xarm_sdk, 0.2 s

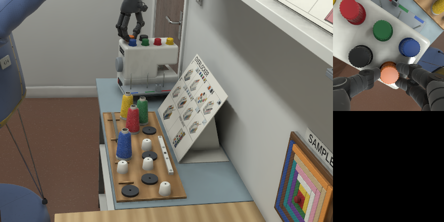R 612 274 263, -1 0 -100, -66 -75 0, 26, tips 0 -25 176, 15 23 176, -15 23 177. Base. Camera 786 -1751 905, 1 90 -45, 100 3 8
arm.set_servo_cartesian([612.4, 274.0, 263.3, 179.8, 0.5, -41.3])
arm.set_gripper_position(144)
arm.move_thumb(0.0, -25.1, 175.9)
arm.move_index(15.2, 23.2, 176.4)
arm.move_middle(-15.2, 23.4, 176.7)
base.move(0.0, 0.0, 0.0)

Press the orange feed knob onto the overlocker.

arm.set_servo_cartesian([612.3, 273.3, 245.0, 179.8, 0.3, -41.3])
arm.set_gripper_position(61)
arm.move_thumb(0.0, 4.1, 163.2)
arm.move_index(15.2, 1.9, 169.1)
arm.move_middle(-15.2, 0.1, 168.6)
base.move(0.0, 0.1, 0.0)
